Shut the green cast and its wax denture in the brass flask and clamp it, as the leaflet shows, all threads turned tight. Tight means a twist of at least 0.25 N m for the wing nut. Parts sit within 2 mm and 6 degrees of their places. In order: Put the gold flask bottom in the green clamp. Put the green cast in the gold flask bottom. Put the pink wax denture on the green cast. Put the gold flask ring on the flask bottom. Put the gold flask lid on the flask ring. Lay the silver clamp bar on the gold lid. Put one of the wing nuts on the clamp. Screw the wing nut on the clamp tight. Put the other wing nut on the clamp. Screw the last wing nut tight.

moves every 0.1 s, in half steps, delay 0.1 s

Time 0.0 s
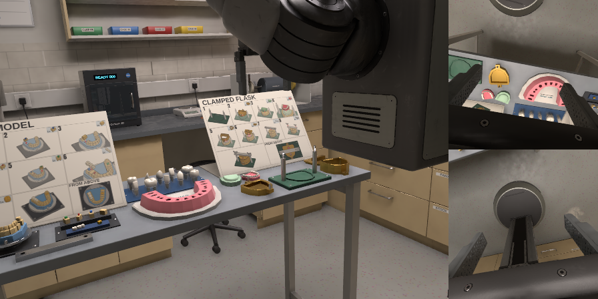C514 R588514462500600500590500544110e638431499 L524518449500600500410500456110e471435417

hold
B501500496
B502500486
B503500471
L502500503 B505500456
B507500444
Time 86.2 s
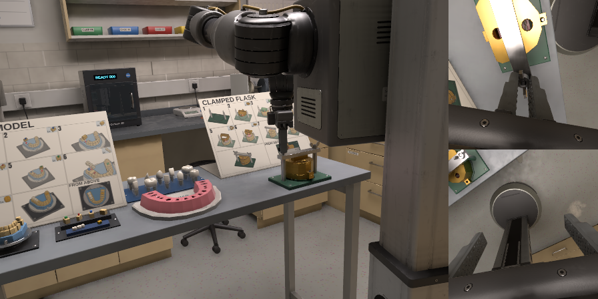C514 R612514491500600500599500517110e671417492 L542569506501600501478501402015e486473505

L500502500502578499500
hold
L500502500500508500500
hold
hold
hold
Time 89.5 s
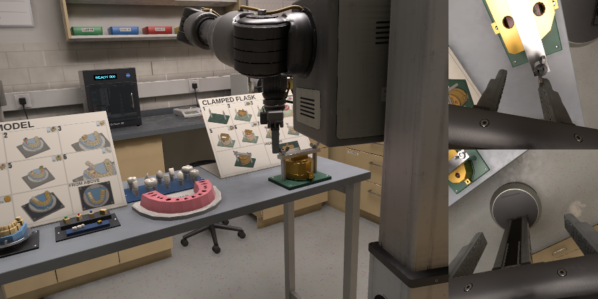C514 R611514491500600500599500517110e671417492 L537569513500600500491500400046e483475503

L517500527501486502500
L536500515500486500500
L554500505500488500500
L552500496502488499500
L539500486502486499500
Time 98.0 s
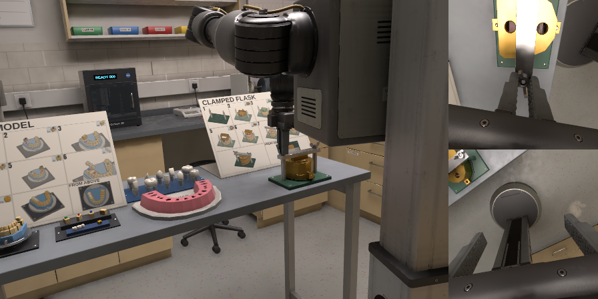C514 R612514491500600500599500517110e671417492 L542570506499600500512500401015e488474505

hold
L500500500500510500500
hold
hold
L500500500500504500517
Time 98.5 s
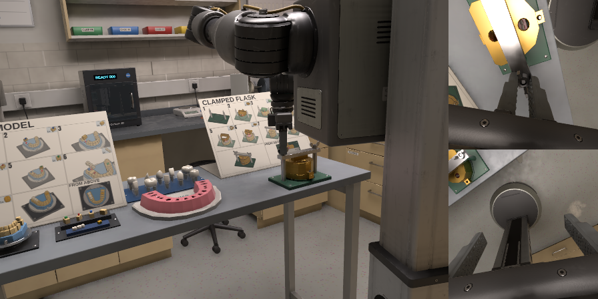C514 R612514491500600500599500517110e671417492 L542570506500600500492500400015e488474505

L500498500
hold
L500496500
L500478500
L499454498
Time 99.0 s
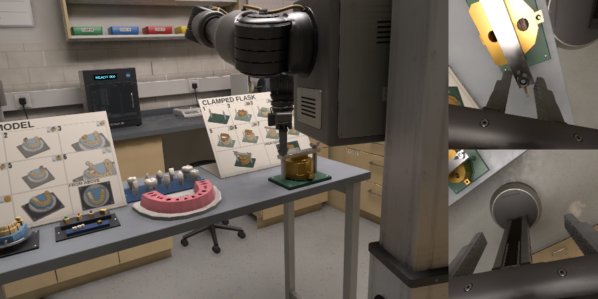C514 R612514491500600500599500517110e671417492 L542569506500600500490500400032e488473505

L490430493e488438477
L476422485500500500540
L453428473500500500540
L433442463498500501540
L431462464498500501533
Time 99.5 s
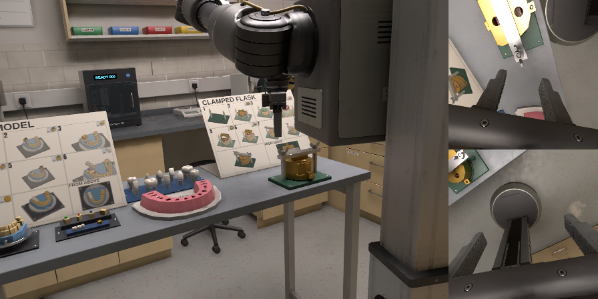C514 R612514491500600500599500517110e672417492 L534552501499600500490500400061e478459496

L445476473
L471490484
L491496494
hold
hold
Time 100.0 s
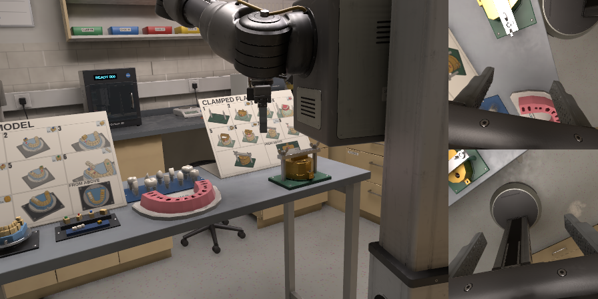C514 R611514491500600500599500517110e671417492 L527549498499600500490500401080e471457491

hold
hold
hold
hold
hold
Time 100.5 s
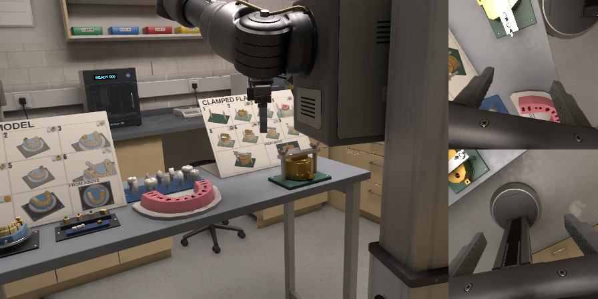C514 R611514491500600500599500517110e671417492 L527549498499600500490500400080e471457491

hold
hold
hold
hold
hold
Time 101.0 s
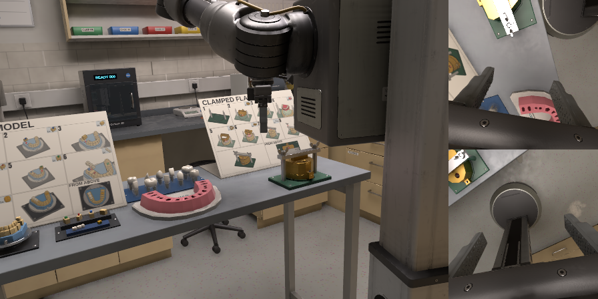C514 R611514491500600500599500517110e671417492 L527549498499600500490500400080e471457491

hold
hold
hold
hold
hold
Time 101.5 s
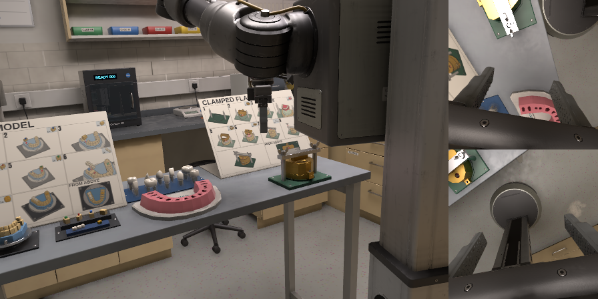C514 R612514491500600500599500517110e671417492 L527549498499600500490500400080e471457491

done
